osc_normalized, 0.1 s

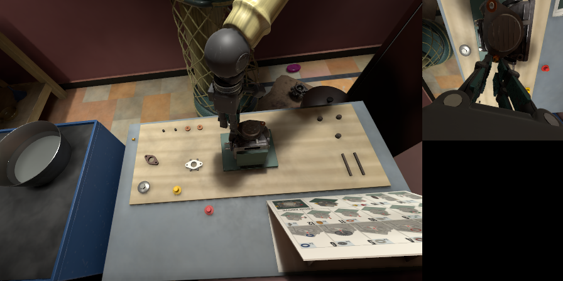R 567 -596 180, 0 0 -100, 39 -92 0, 14. Camera 785 -843 670, -39 29 -87, 74 67 -10

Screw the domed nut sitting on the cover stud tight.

[0.018, -0.019, 0.000, 0.000, 0.000, 0.323, 0.74]
